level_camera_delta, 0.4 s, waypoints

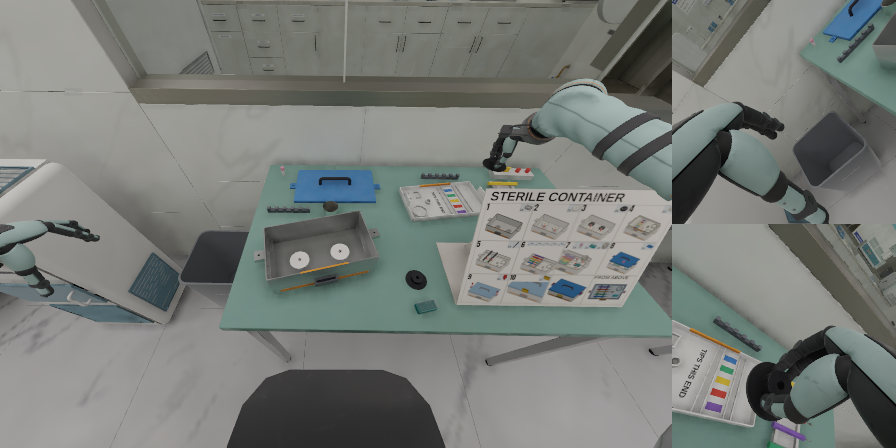R 420 353 494, 0 100 0, 25 0 97, 22, tips 12 22 104, 18 57 105, 3 57 105. L -438 330 182, 1 100 0, 0 0 -100, 81, tips 13 10 103, 18 -89 104, 3 -90 105. Base. Head 0 44. Camera 580, 0 78 62, 100 0 0

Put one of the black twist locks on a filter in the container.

R504502500500500501485t501519494i499487496m501493498 L504498500500500501500 B500528493
